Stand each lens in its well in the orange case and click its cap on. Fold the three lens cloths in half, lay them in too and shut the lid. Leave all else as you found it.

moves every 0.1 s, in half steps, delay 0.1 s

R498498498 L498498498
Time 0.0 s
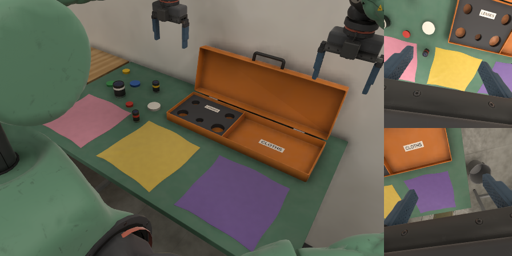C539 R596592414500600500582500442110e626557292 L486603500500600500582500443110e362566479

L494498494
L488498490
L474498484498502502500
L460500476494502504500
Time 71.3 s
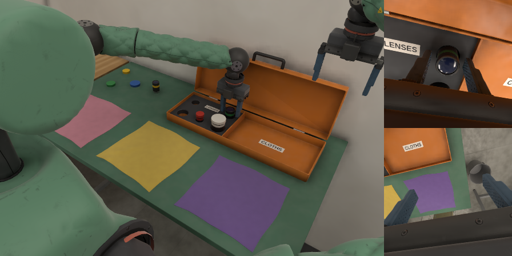C539 R596593414500600500582500442110e626558292 L542666485500600500582500442054e416593486

L480434506
L460432518e472474502
L436454532500498498500e450480504
L420478541
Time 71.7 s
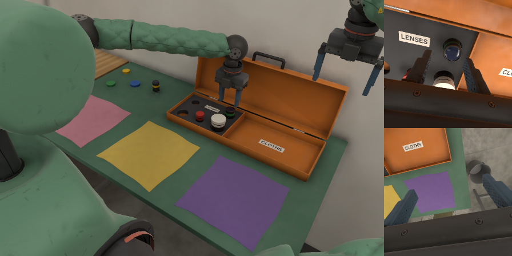C539 R597593414500600500582500442110e626558292 L538654487500600500582500442054e412588486

L410496545500500500500
L412500543
L410500545e430510500
L410500545e432508498
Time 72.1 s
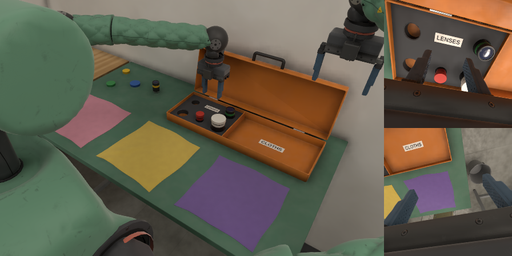C539 R596593414500600500582500442110e626559292 L522652495501600500582500443054e395587487

L412498543e434508496
L410500543500500500503e434510494
L410498545e438510492
L410498545e440510490
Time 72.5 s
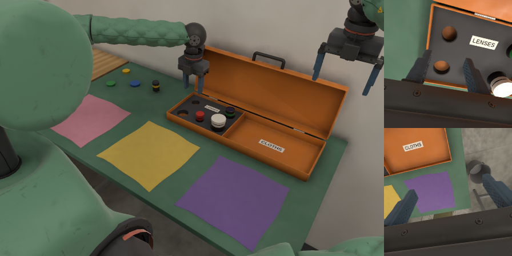C539 R596593414500600500582500442110e626558292 L504652504501600500582500443054e378588485

L412498543e440510488
L412498543e440506486
L410496545
L412498545
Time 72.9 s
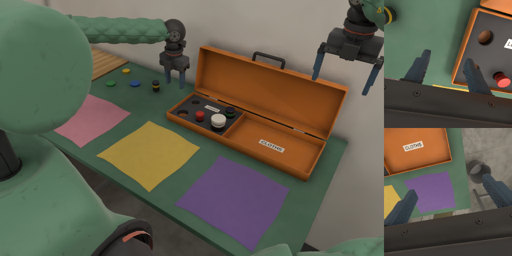C539 R596593414500600500582500442110e626559292 L486652513501600500582500443057e362588482

L412496545
L414498543e452506484
L414498543e452502482
L412498543
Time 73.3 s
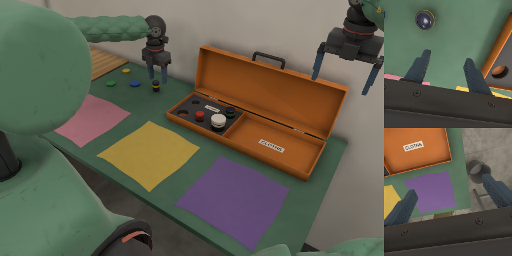C539 R596593414500600500582500442110e626559292 L468652522501600500582499443057e349590478

L412498543
L414496543
L414498543
L414498541e466502482
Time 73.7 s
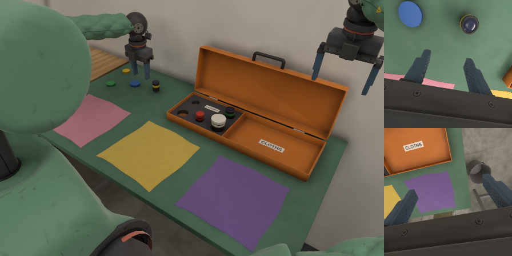C539 R596593414500600500582500442110e626559293 L450653532501600500582499443057e337591473

L412498543e470500484
L414496543500500500503e472502484
L414498543
L412502543
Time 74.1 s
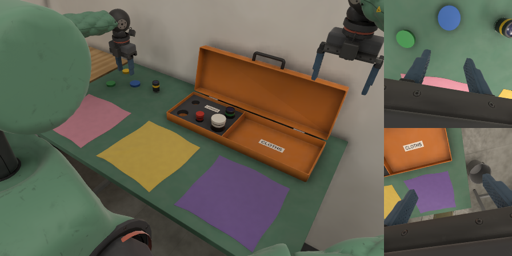C539 R596593414500600500582500442110e626559293 L432653540501600500582499443057e328591468

L420514539
L426532534
L452558522
L474576512e510514506
